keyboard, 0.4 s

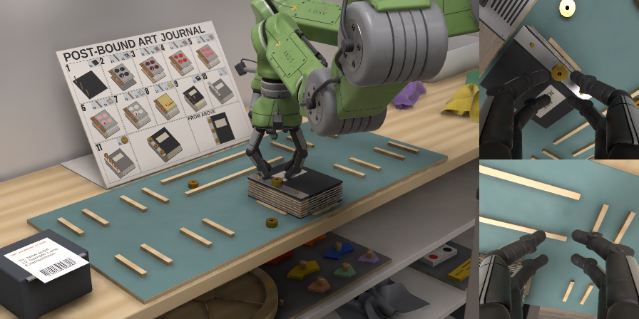R 60 541 1485, 0 100 0, 53 0 85, 32, tips 18 -24 147, 18 24 146, -18 24 146, -18 -24 147. L 61 549 1279, 0 100 0, -100 0 6, 26, tips 19 21 147, 18 -21 146, -18 -19 146, -18 19 146. Base. Camera 626, -1 38 92, 100 2 0

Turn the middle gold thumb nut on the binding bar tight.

R> x1 L> a13 s6 q47
